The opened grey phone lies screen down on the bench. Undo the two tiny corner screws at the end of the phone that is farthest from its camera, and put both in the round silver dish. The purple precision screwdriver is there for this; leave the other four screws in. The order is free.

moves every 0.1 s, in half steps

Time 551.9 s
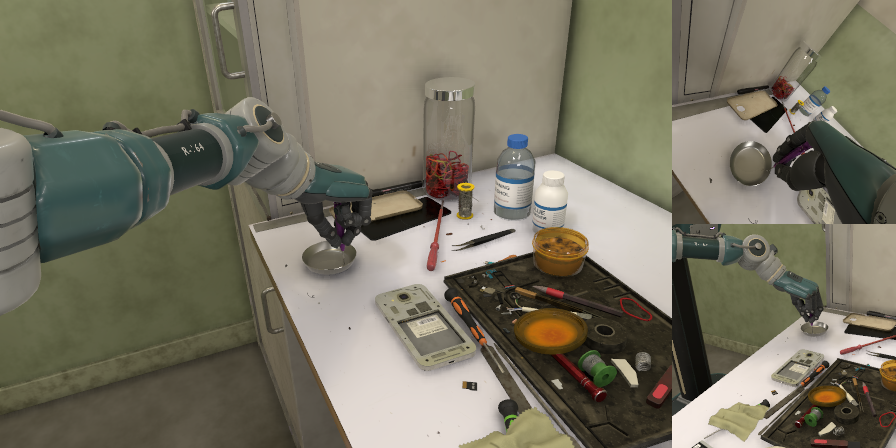C529 R494598413506599512577488563000t514542624i525555626m506553625r490541562l479540556e446532316

hold
R497498499
R497496499
hold
hold
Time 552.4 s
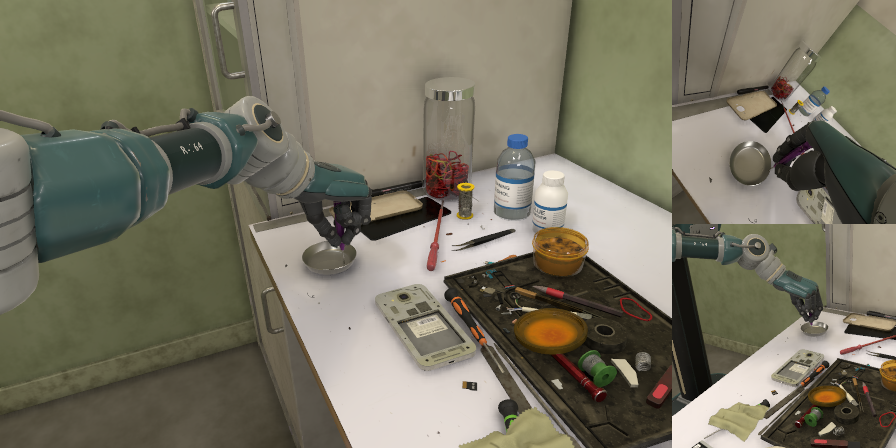C529 R494597413506599512577488563000t514542624i525555626m506553625r490541562l479540556e446532316

hold
hold
hold
hold
hold
R497494502
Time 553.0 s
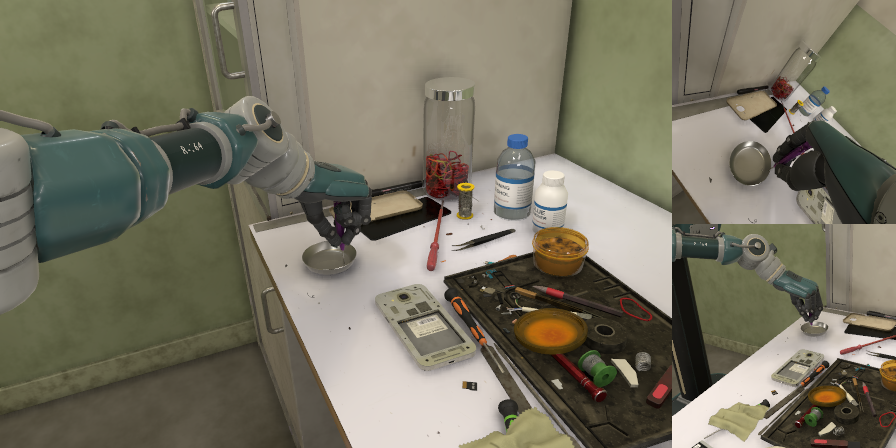C529 R494597413506599512577488563000t514542624i525555626m506553625r490541562l479540556e446532316

R495488503
R495480503
R499478498
R504484483503502505500
R511492465508502509500
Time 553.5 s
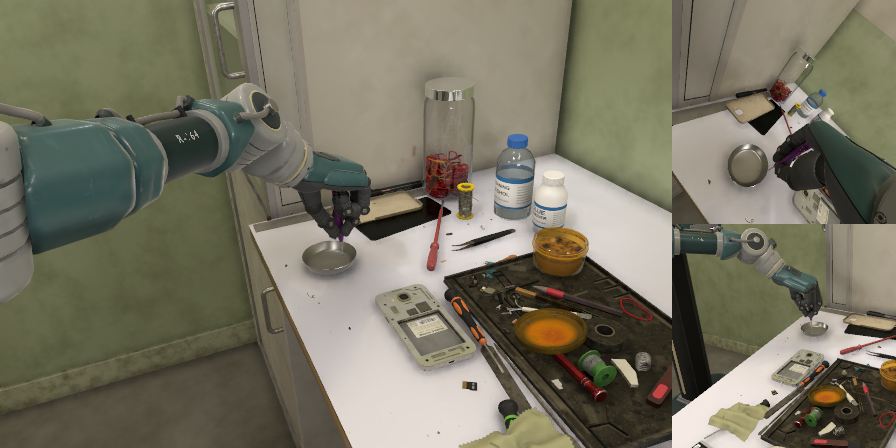C529 R494594412505599512577488563000t514542624i525555626m506553625r490541562l479540556e445531315

R518496439511504514500
R525498420514504519500
R529500411518504522500
R529502411520504521500
R527506412520504521500
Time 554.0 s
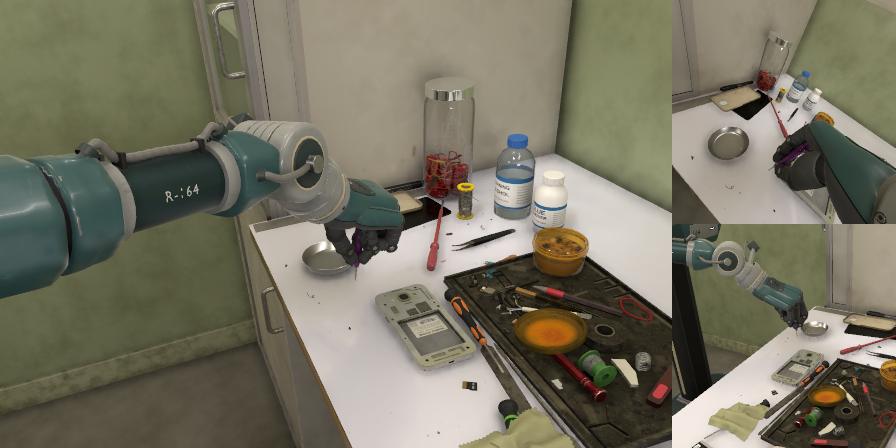C529 R501594393491596525581492558000t514542624i525555626m506553625r490541562l479540556e436531303

R527510412518504522500e474514474
R527514412518504522500e478518481
R526518413519504519500e484522486
R526522413521502518500e491524494
R525524416521502518500
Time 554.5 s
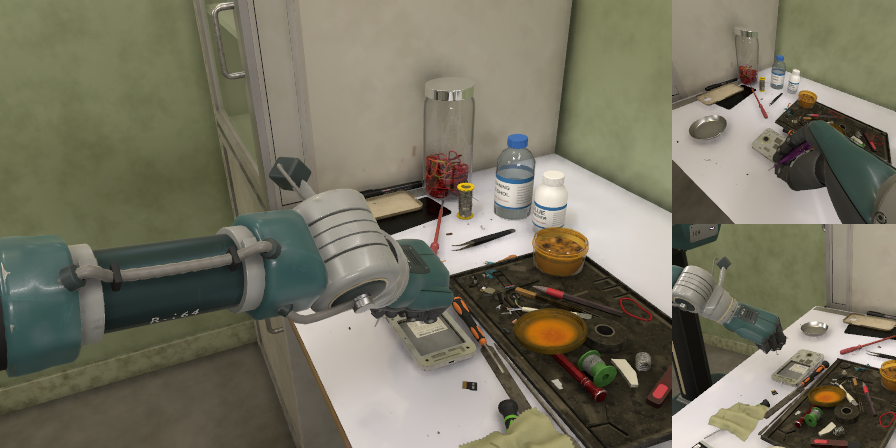C529 R508598371475588541584498555000t514542624i525555626m506553625r490541562l479540556e431536298

R520518431517502515500
R513516449512500511500
R506512475
R502514492
R499514498
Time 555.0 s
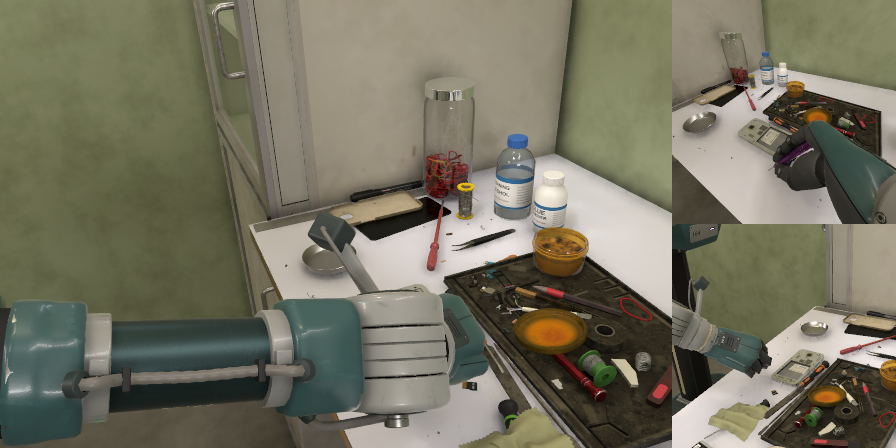C529 R511602360469581549584500554000t514542624i525555626m506553625r490541562l479540556e432540300

R501512497
R501508494495500496500
R501508494489500493500
R501512494482502490500
R501510497481502488500
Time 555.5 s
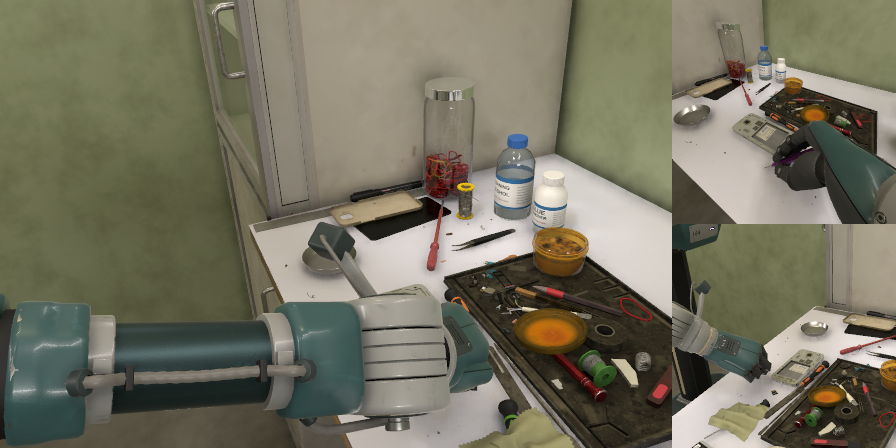C529 R512605358472585544584500554000t515542624i525555626m506554625r490541562l479540556e432540300

R499510498480500487500
R497510499477500486500
R497514499474500485500
R498518497474500485500
R498518497478500488500
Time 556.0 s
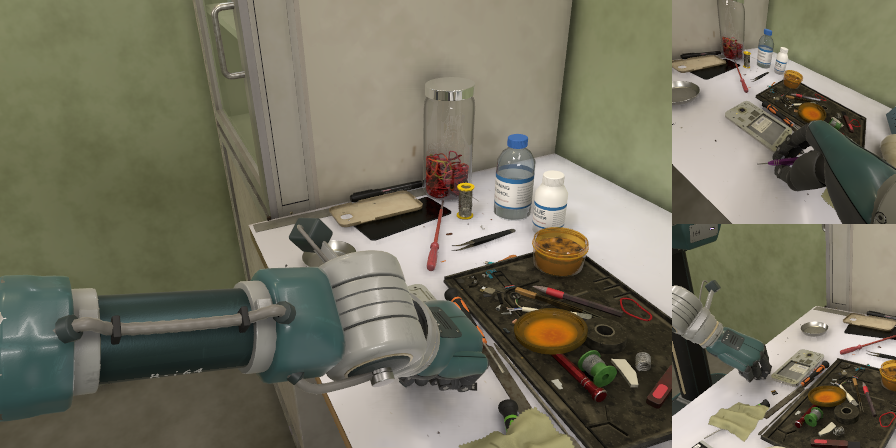C529 R513608357482594528584500554000t515542624i525554626m506553625r490541562l479540556e431537298

R498506501481500488500
R495502503483500487500
R496500505484500489500
R498500504490500492500
hold
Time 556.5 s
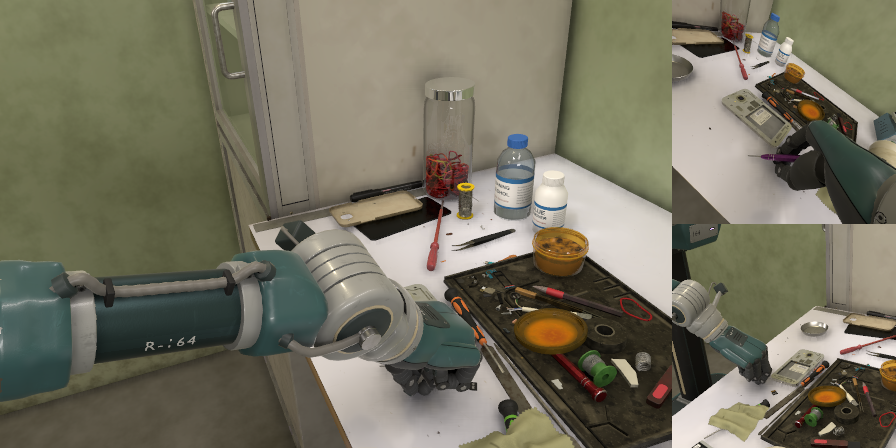C529 R513609357491598515584500554000t515543624i524552625m506553625r490541562l479540556e430535298

hold
hold
R497492499508500505500e501498502
R501486497516500511500
R504480495521500515500
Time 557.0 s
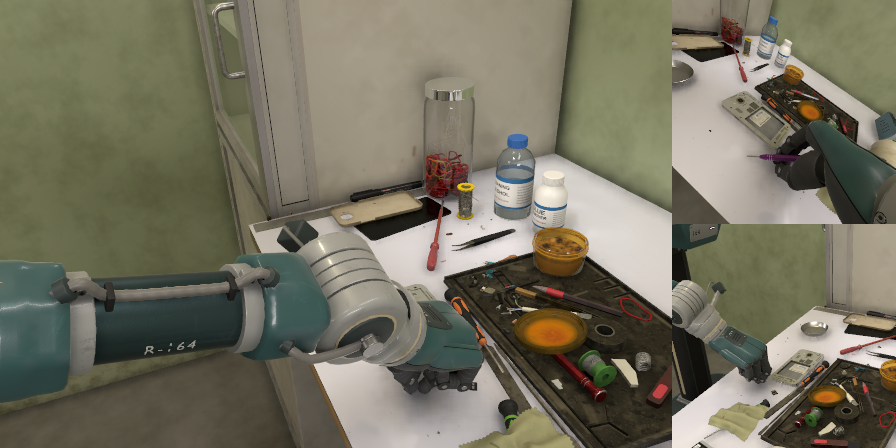C529 R513608357488597520584500554000t515543624i524552625m506553625r490541562l479540556e431535298

R505480492523500514500
R506478491520500513500
R508478490515500509500
R508482490
R506486491503500501500
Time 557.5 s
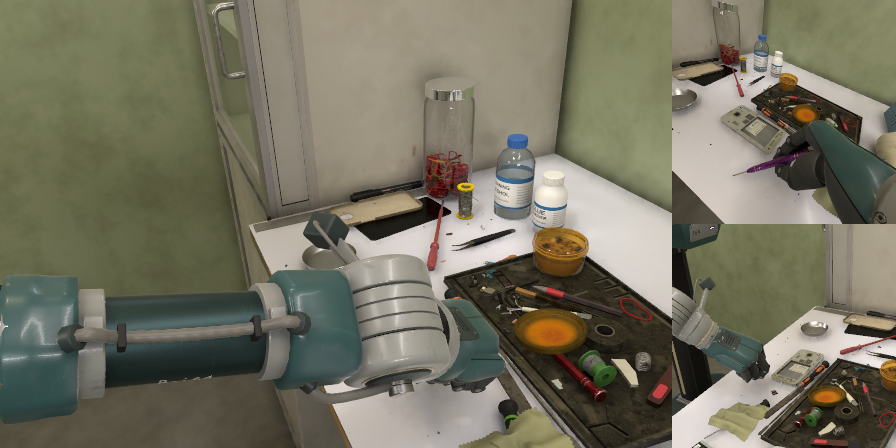C529 R516604355479592534584500554000t515543624i524552625m506553625r490541562l479540556e432537299

R502490496
hold
hold
hold
R491502508493508497500
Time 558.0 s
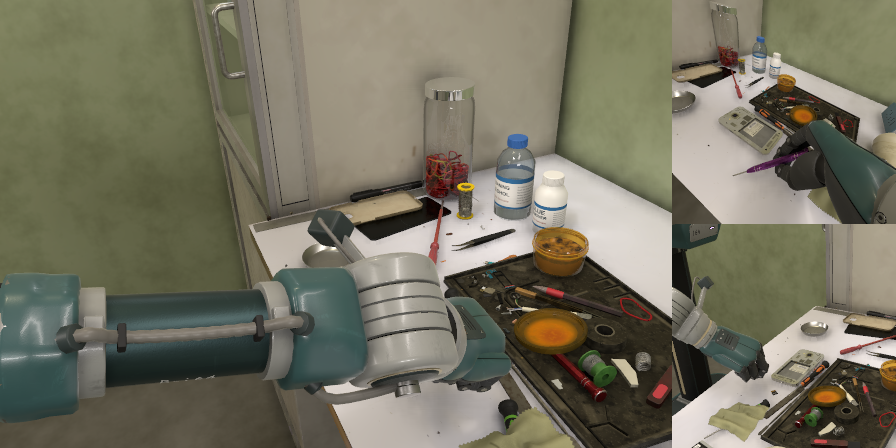C529 R516603354479592534584500554000t515543624i524552625m506553625r490541562l479540556e432537299

R485504514490516495500
R480508517486518492500
R483514515485516491500
R492518510485510491500
R502516503486504492500
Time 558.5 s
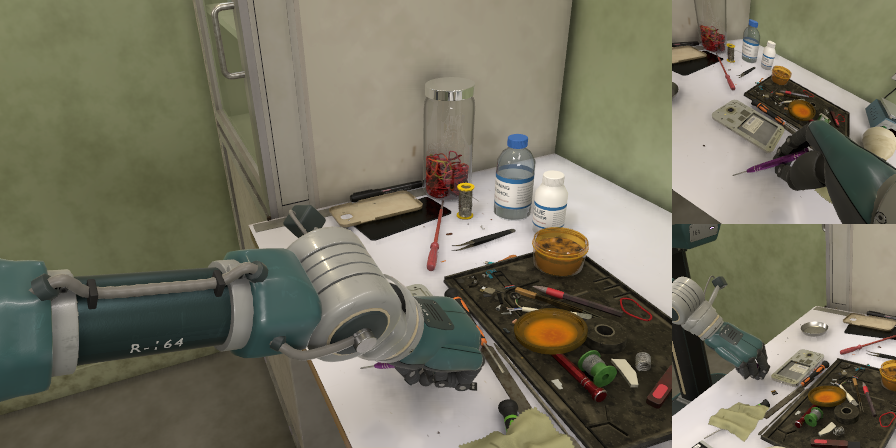C529 R514606357489596524590500543000t515543624i524552625m506553625r490541562l479540556e429534297

R508514497486500492500
R508512495487500494500
R506508494490500495500
R504506495493500497500
R502502499496500498500e505494504
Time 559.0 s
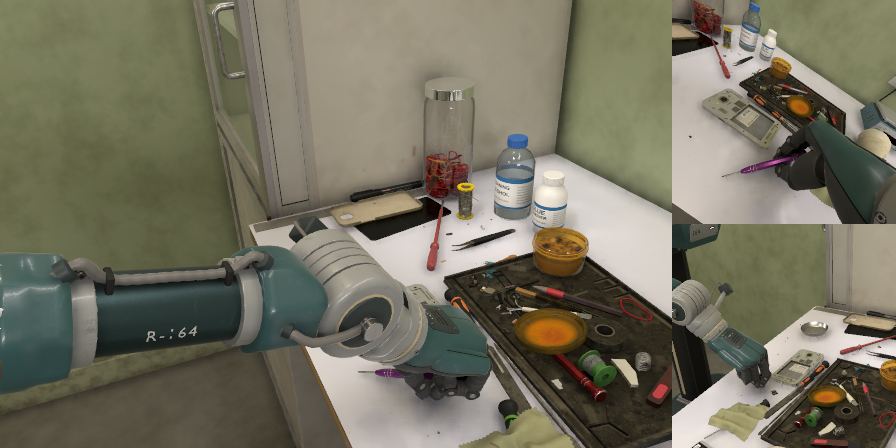C529 R516609355493598516590500543000t515543624i524552625m506553625r490541562l479540556e431534298

hold
hold
hold
hold
Rt501500500i499500500m500501500
Rt500495500i500505500m500505500r500500502l500500502
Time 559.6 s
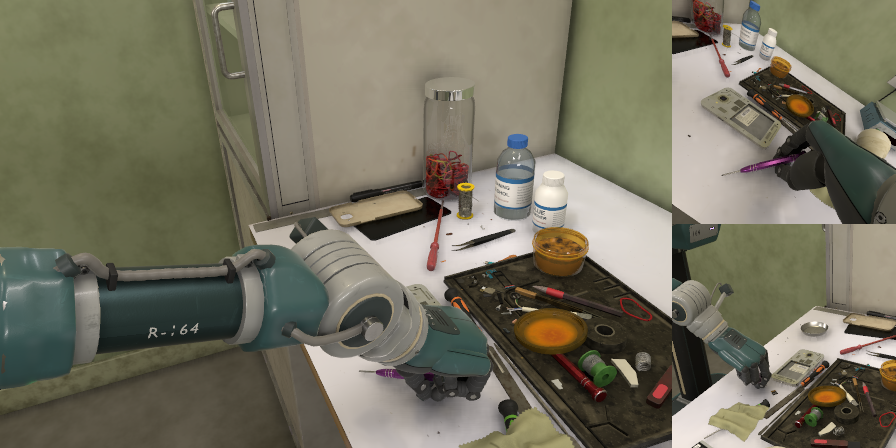C529 R516609355493599515590500543000t515543624i524552625m506554625r490541562l479540556e431533298

Rt500488501i501508500m500509501r500499503l501499503
Rt500487501i500511501m500510501r500499503
Ri500508500r500500502l500500502
Rl500500501
Rm500502500l500500501
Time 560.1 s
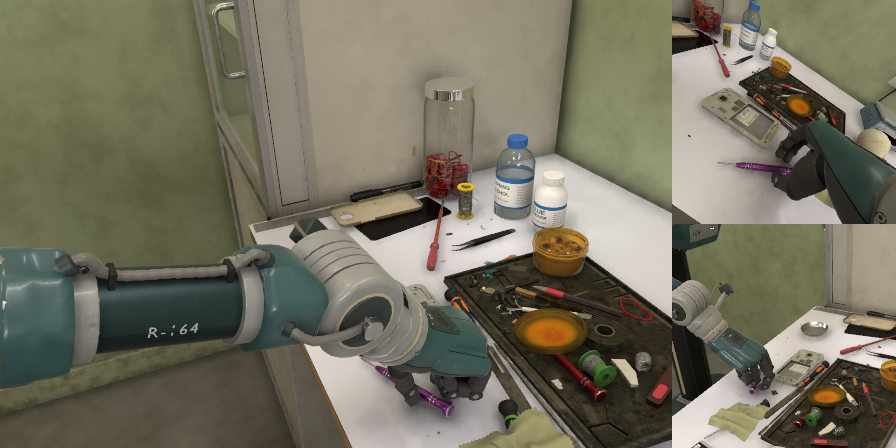C529 R516609355493599515590500543020t515529625i524564625m506564625r490540566l479539559e431533298

hold
hold
Rm500499500
hold
hold
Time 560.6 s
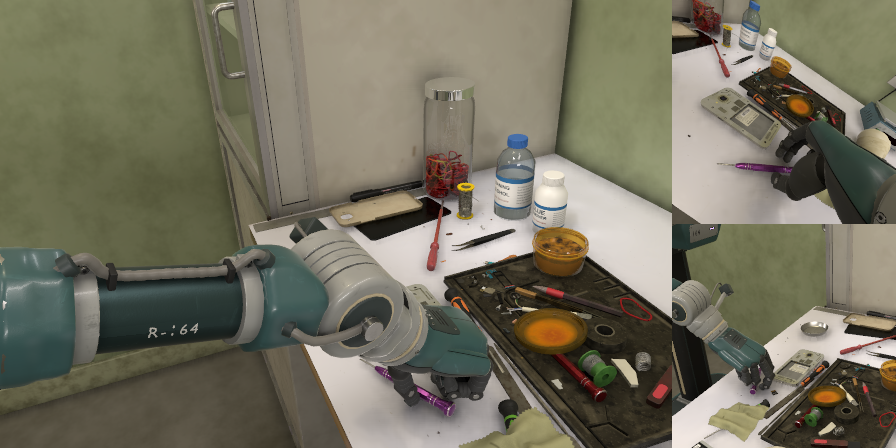C529 R516609355493599515590500543021t515529625i524565625m506565625r490540566l479539560e431533298

hold
hold
R497492502
R497484502
R498474501
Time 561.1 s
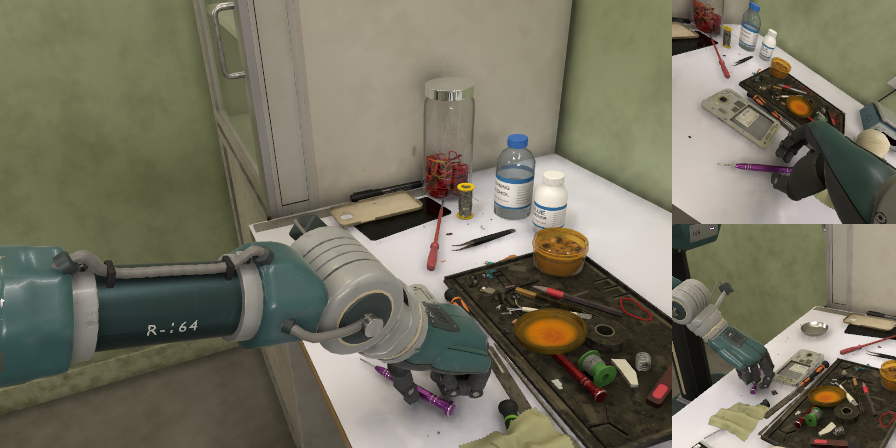C529 R516608355493599515590500543021t515529625i524565625m506564625r490540566l479539560e431533298

R493462500t500498500i500503501m500503500
R478430495t500492500i500508501m500509500
R460398489t500487500i500513500m500514500
R457392487t500488500i500511500
R462408488
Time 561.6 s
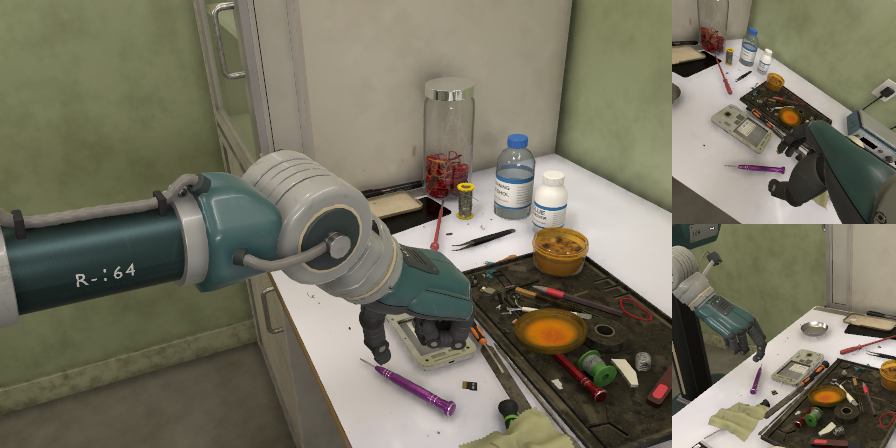C529 R512592353493599515590499543042t515519625i524575626m506576625r490540566l479539560e423529292

R472432494
R479452497
R488472500
hold
hold
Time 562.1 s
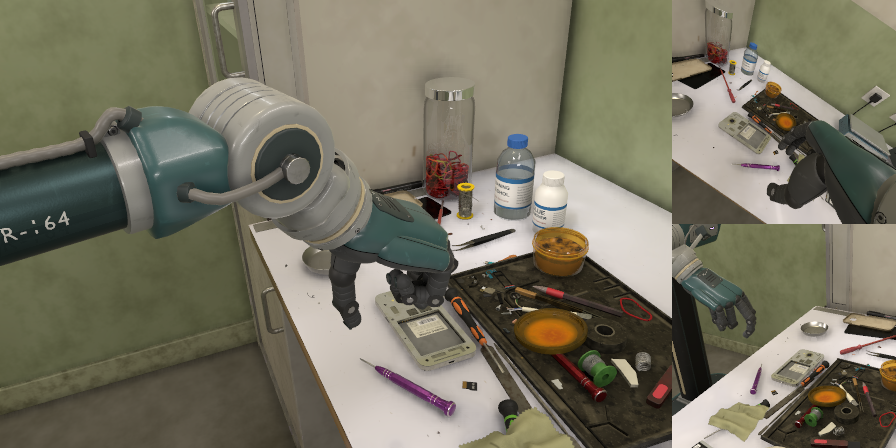C529 R507579352493599515590500543050t515514625i524579626m506579625r490540566l479539560e419528289

hold
hold
hold
hold
hold
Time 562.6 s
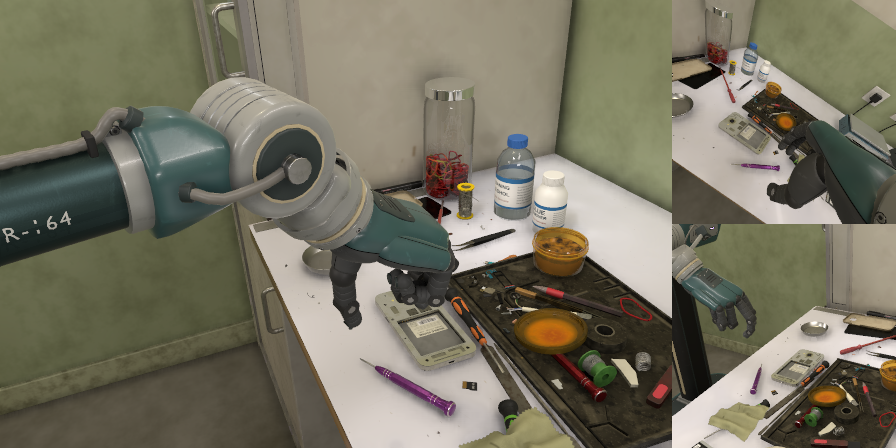C529 R507579352493599515590500543050t515514625i524579626m506579625r490540566l479539560e419528289

hold
hold
hold
hold
hold
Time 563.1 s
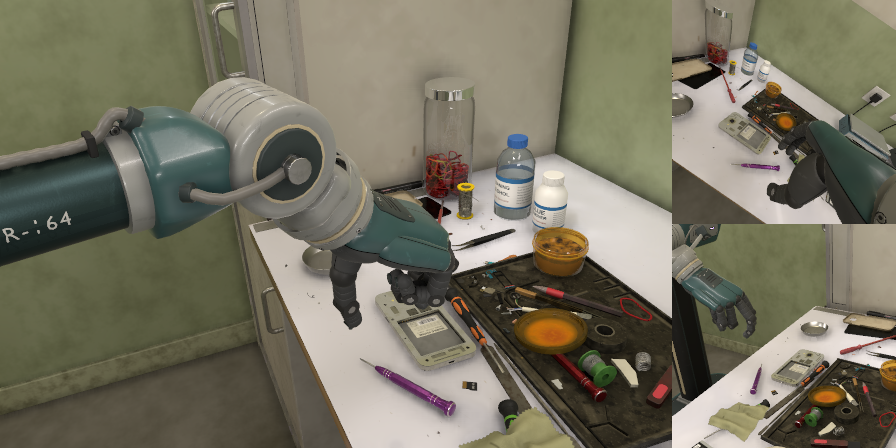C529 R507579352493599515590500543050t515514625i524579626m506579625r490540566l479539560e419528289

done
